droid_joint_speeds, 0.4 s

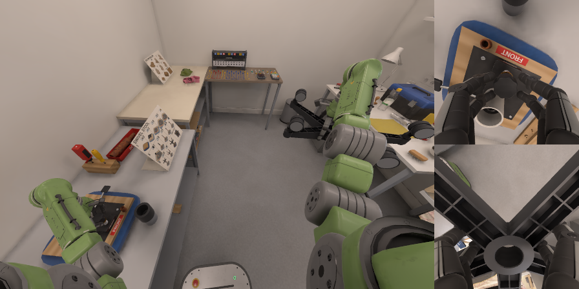R joints 35 66 33 14 119 149 115, 583 -550 1105, 0 0 -100, 86 -51 0, 118, tips 17 -64 145, 18 70 144, -18 45 146, -18 -40 146. L joints 46 -17 83 34 43 -124 11, 383 501 847, 0 0 -100, -97 -22 0, 38, tips 19 27 146, 18 -27 146, -18 -27 146, -18 27 146. Torso joints 691. Base. Camera 117 -11 1540, 70 -7 -71, -10 -100 0

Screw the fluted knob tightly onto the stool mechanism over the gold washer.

[0.00, 0.00, 0.00, 0.00, 0.00, 0.00, 0.00, 0.18, 0.000, 0.000, 0.000, 0.000, 0.000, 0.000, 0.000, 0.000, 0.000, 0.000, 0.000, 0.000, -0.01, -0.01, 0.11, -0.17, -0.05, 0.07, 2.10, 0.69, 0.000, 0.000, 0.000, 0.000, 0.000, 0.000, 0.000, 0.000, 0.000, 0.000, 0.000, 0.000, -0.001, 0.000, 0.000, 0.000]
